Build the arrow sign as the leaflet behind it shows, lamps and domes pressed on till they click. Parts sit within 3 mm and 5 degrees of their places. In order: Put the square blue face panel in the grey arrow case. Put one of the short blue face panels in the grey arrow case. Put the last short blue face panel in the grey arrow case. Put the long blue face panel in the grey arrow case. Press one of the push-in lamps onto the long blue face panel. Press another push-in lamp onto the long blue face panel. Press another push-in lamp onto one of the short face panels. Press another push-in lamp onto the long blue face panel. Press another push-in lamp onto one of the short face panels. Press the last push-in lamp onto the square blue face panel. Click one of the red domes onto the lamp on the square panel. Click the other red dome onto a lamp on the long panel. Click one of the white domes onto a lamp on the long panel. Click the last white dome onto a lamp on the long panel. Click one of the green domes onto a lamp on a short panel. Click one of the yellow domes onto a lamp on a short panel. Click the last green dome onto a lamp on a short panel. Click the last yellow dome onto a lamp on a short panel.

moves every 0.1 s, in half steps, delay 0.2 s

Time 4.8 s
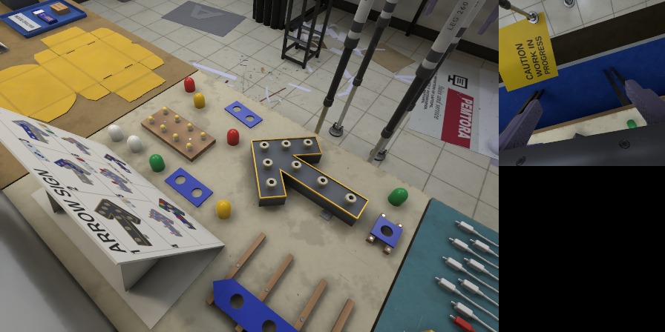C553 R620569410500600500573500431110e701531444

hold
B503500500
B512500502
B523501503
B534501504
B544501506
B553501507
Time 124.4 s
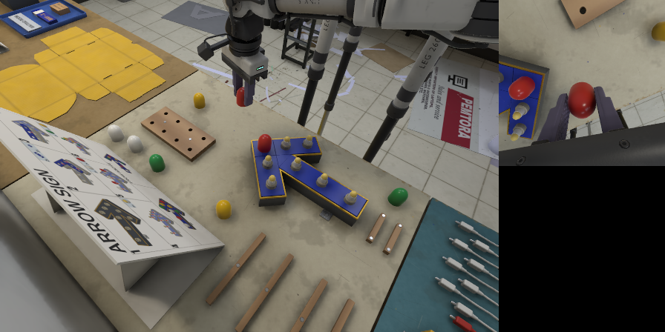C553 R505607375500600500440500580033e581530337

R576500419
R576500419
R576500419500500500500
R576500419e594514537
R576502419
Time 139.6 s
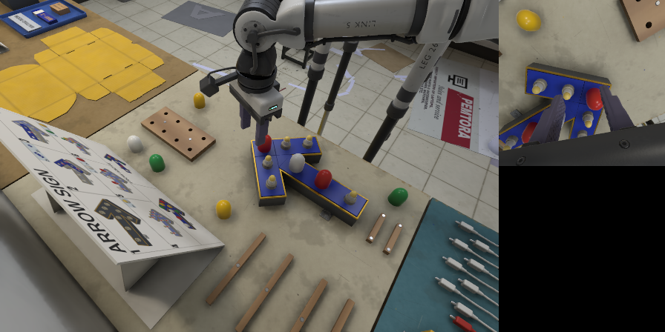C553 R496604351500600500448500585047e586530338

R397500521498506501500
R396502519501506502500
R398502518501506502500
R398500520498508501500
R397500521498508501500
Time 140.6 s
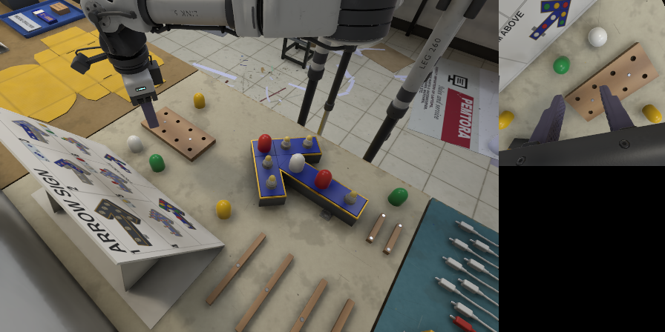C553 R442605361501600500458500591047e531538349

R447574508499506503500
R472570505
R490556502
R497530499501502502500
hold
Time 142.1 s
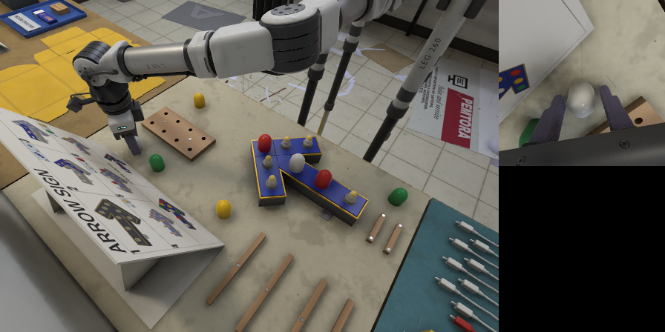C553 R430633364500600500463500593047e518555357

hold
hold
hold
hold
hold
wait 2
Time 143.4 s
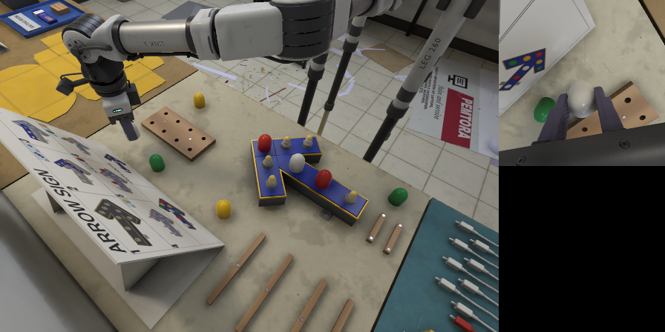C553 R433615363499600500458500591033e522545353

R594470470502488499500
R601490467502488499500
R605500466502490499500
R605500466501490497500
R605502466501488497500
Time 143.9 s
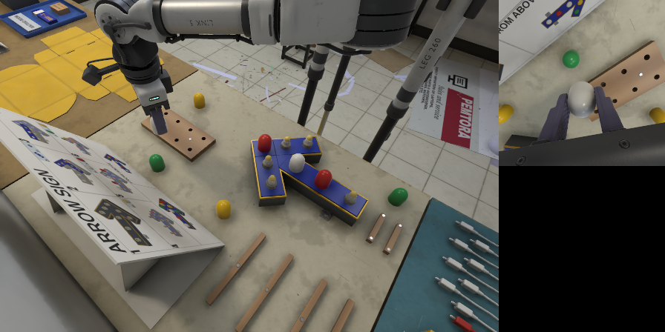C553 R458607355499600500449500586033e547536341

R603502467502488499500
R604500469502490499500e604496486
R604500469500490500500
R603502467500488500500
R603500467502488499500
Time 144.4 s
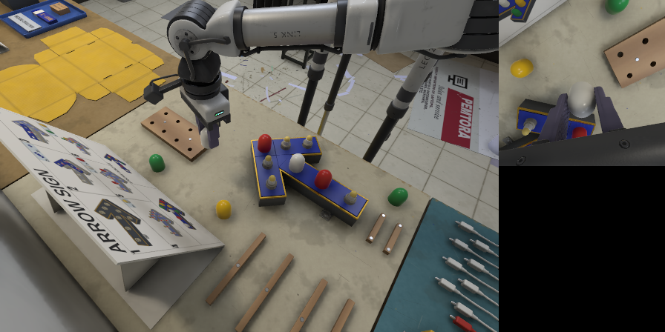C553 R489607345499600499439500580033e575533337

R603500467501490497500
R603500467499490498500
R601500467500490500500
R601500467502488499500
R603500467502488499500
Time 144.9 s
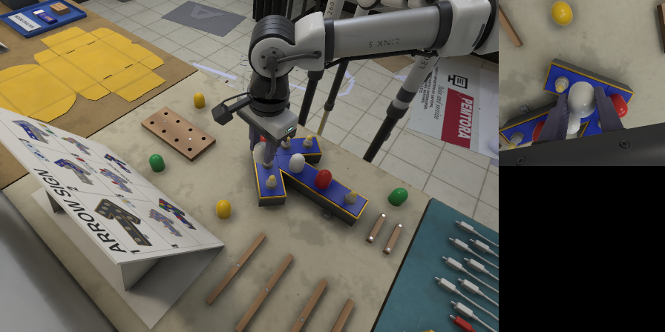C553 R515607336499600499432500574033e603530341

R603500467500490500500
R601500467499490498500
R601502467499488498500
R599508468500488500500
R594514470502490499500
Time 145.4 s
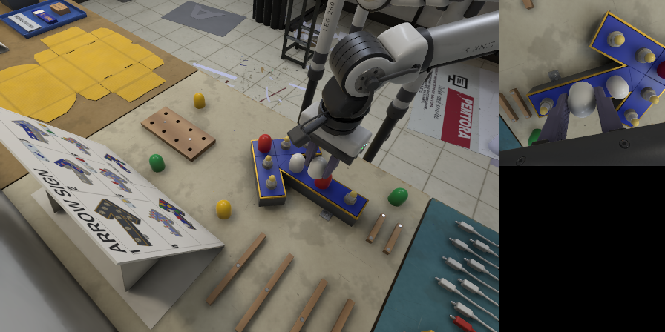C553 R543607327500600500425500566033e627529353

R569526478502494499500e541520529
R540532487500496500500e522524513
R517522494
hold
hold
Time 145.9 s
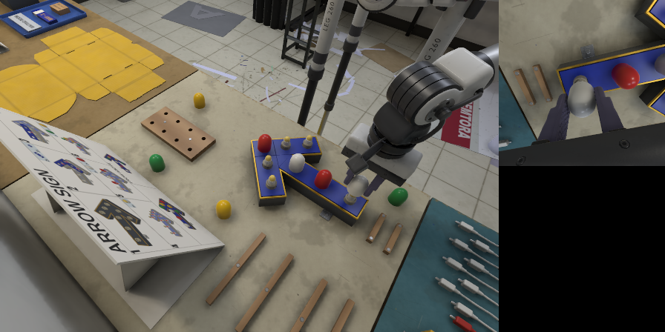C553 R559613322499600500421499562033e638533361

hold
hold
R500512500
R500526500498500501500
R500530500
R500528500
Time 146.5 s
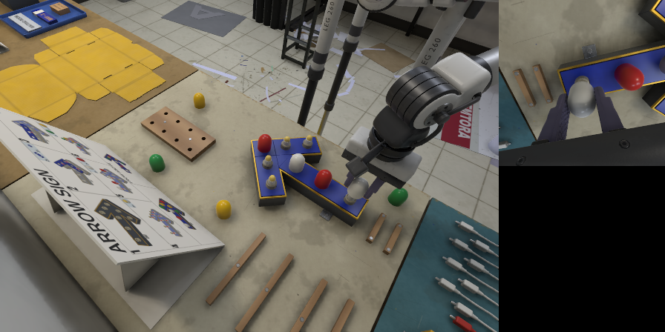C553 R559616322499600500421500562033e638535360

R500524500
R500522500
R500520500
R500520500
R500518500
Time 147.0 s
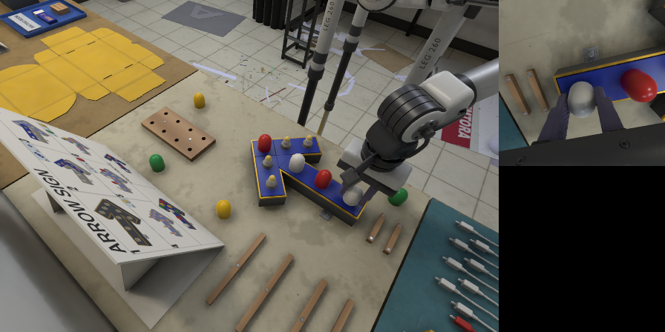C553 R559622322499600499421500562033e638538359

R500524500
hold
hold
R500506500
R500496500
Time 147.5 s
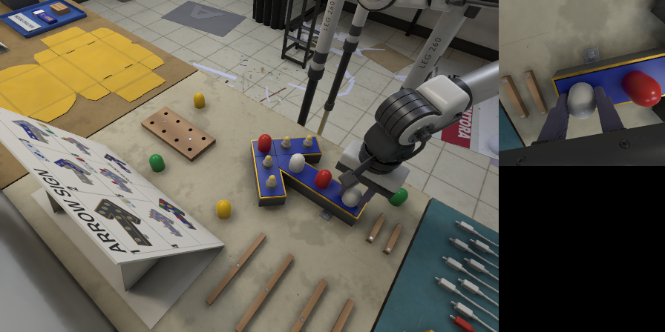C553 R559623322499600499421500561033e638539359

R500494500
hold
hold
R500498500500500500510
R500500500
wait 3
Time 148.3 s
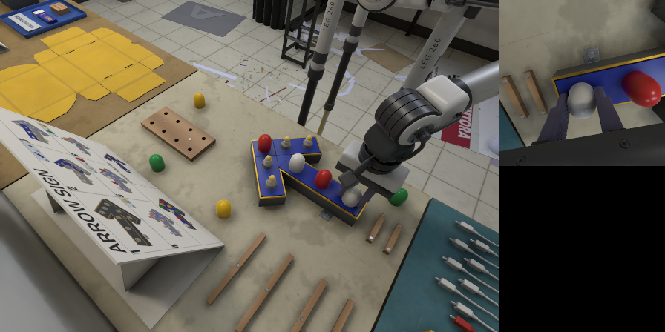C553 R559623322499600499421500561033e638538359

hold
hold
hold
R502474499
R502448499
R500442500
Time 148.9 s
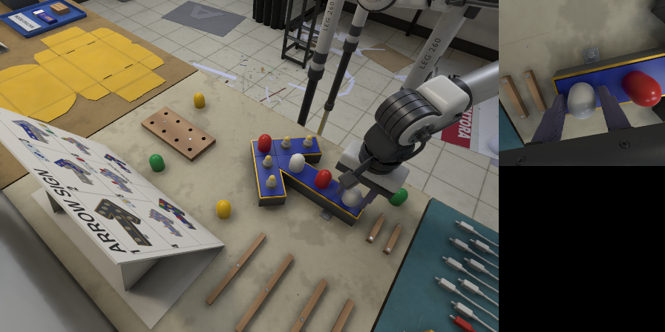C553 R559621322499600499421500561043e638537359

R500452500
R500472500
hold
hold
hold
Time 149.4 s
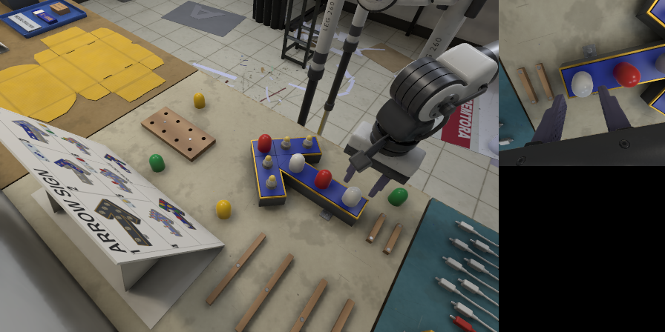C553 R559611322499600499421500562043e638532361

B495500500
B483501500
B471501500
R503496503500500500500 B466501500
B473501500
hold
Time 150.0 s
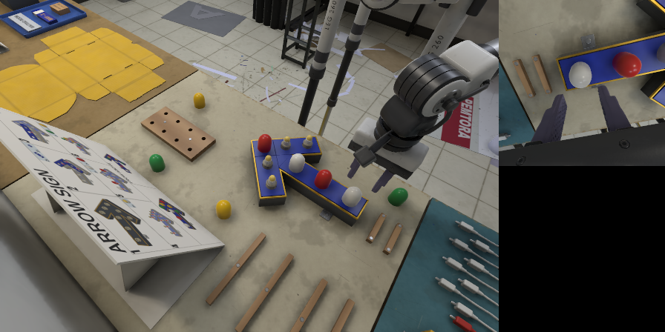C553 R565611328499600499421500562043e645532369

hold
hold
hold
hold
hold
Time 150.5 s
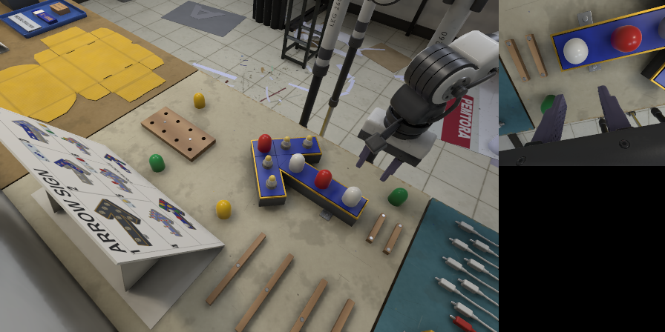C553 R568611332500600499421500562043e647532371

hold
hold
R503500501500502500504
R516506498500508500500
R533514496500516500500
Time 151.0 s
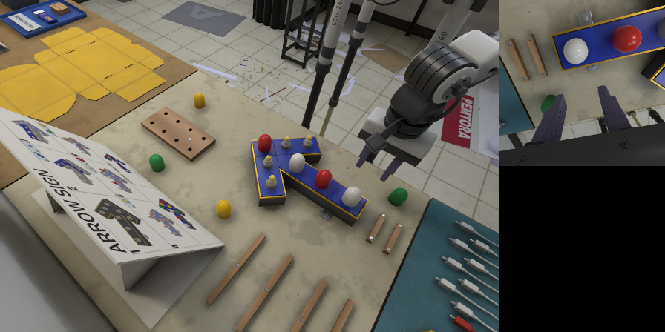C553 R568611332500600499422500562043e647532371

R544516496500524500500
R548518496500530500500
R548520496500532500500
R547520495500532500500
R547522495500532500500
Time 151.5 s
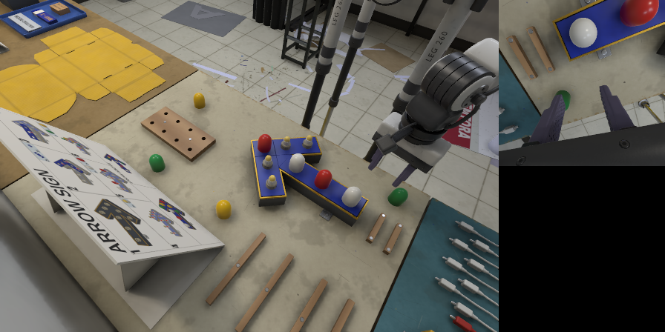C553 R578615331500600500435500576047e654535377

R545524495500530500500
R537526496500528500500
R527526498500522500500
R513516499500512500500
hold
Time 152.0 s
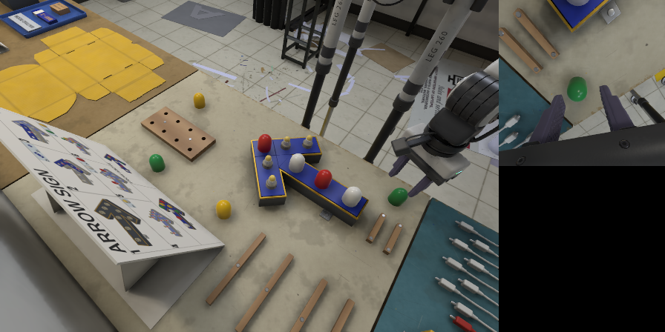C553 R590622330499600500460500591047e659539383

hold
R503516497
R505532492
R504538494
R501538497
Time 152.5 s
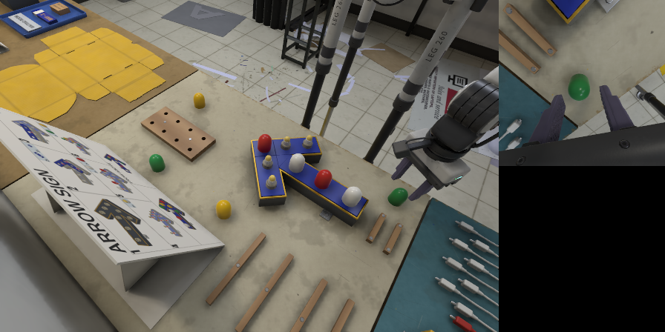C553 R592626329500600500462500593047e659541383

R500530500
R500520500
R500510500
hold
hold
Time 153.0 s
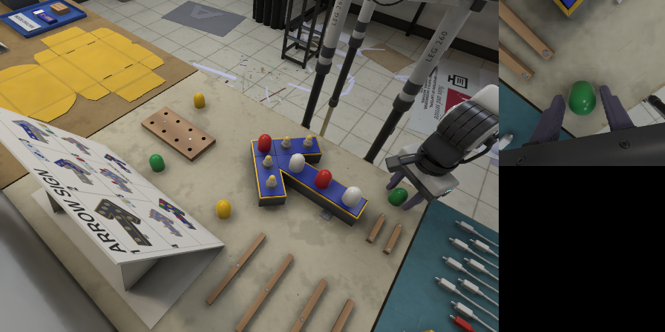C553 R592633329500600500462500593047e659545381

R500500500500502500475
hold
hold
hold
hold
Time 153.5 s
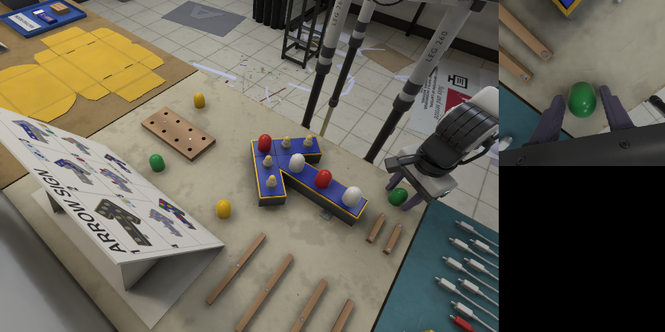C553 R592633329500600500463500593034e659545381

hold
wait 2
R496466501
R488436507
R466428524
R442438539
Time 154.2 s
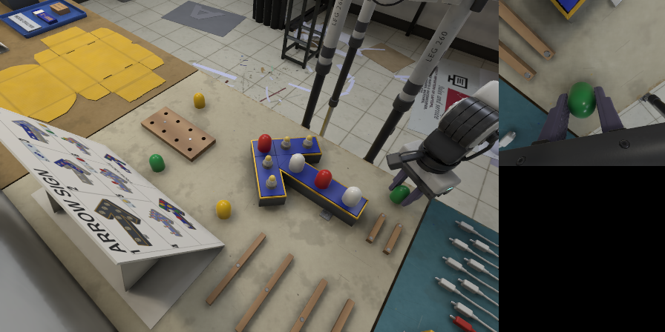C553 R591626329499600500463500593033e659541382

R424456549e475478475
R418472553502498499500e467486464
R412480555e459488456
R412482555500500500500e452488452
R412482555e446490450
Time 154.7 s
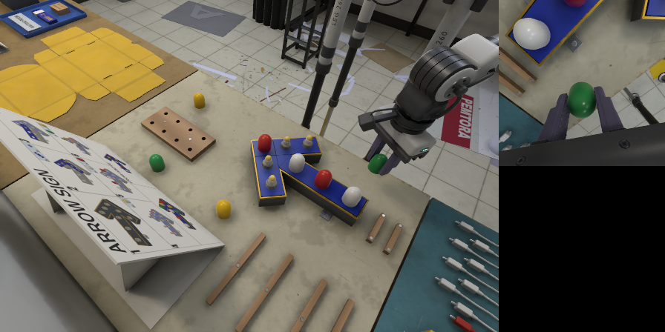C553 R570615342500600500462500593033e651534375

R415484557
R415486557
R420492553
R438504539
R459512527
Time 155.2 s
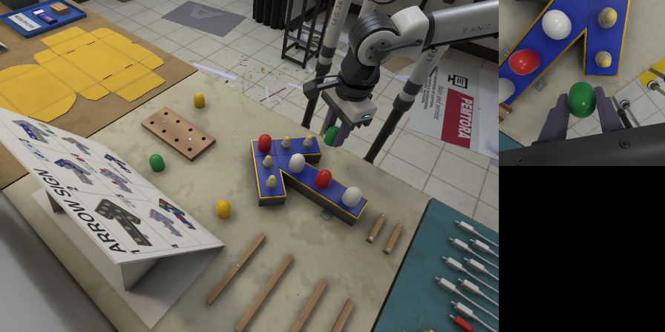C553 R545611359500600500463500593033e634531361

R480510514
hold
hold
hold
R498504501
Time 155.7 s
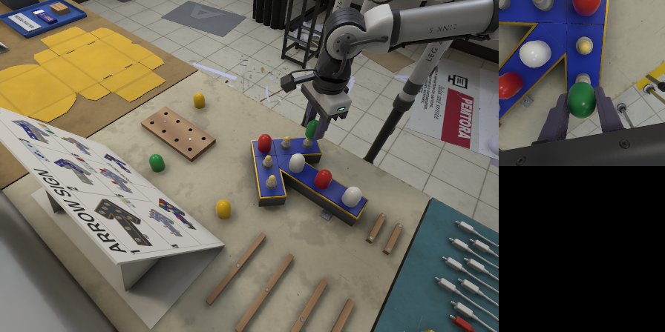C553 R541613361500600500463500593033e628532357

R494508502
R494516502
R499522503
R501524502
R500524500
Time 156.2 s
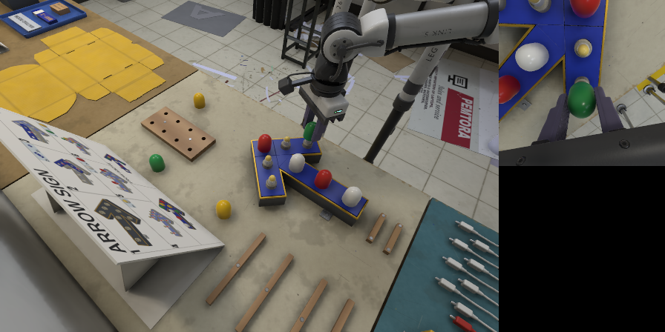C553 R540616362500600500463500593033e627534356

R500524500
R500522500
R500520500
R500518500
R500518500
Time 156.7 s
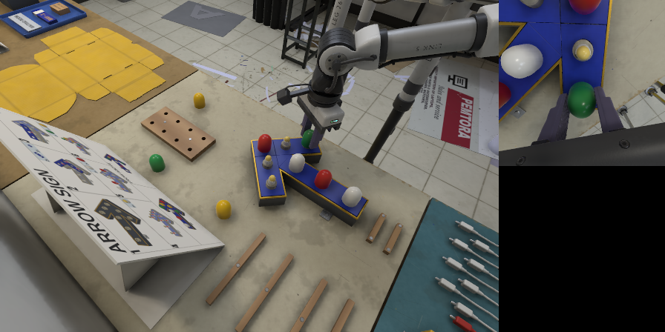C553 R540623362500600500463500593033e626537355

R500520500
R500520500
hold
R500506500
R500496500
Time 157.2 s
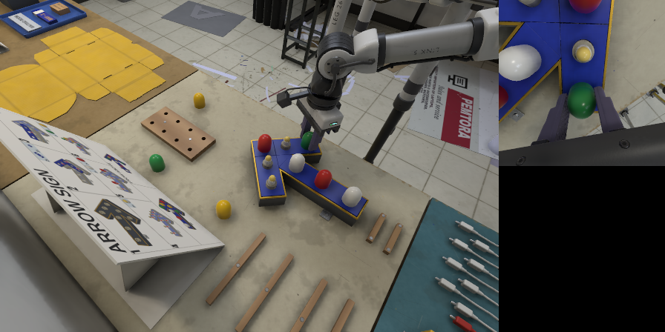C553 R540624361500600499463501593033e626538355

R500494500
hold
hold
R500496500500500500510
R500500500
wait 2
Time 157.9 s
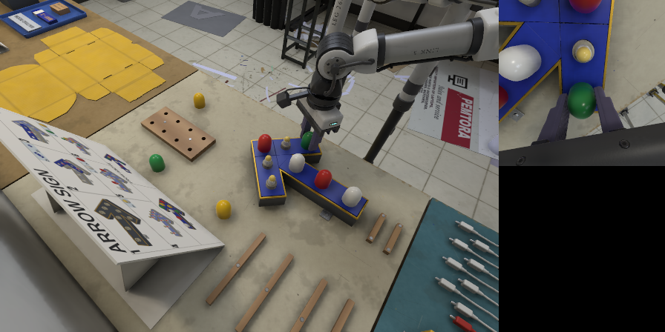C553 R540624361500600499463501593033e626537355

hold
hold
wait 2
R498466501
R495430504
R474416516
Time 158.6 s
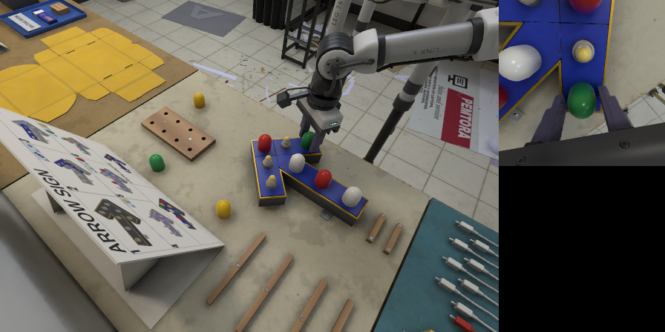C553 R540621361500600499463500593043e626536355

R450424532500500500503
R427450545
R412476555
R405492558
R405498560
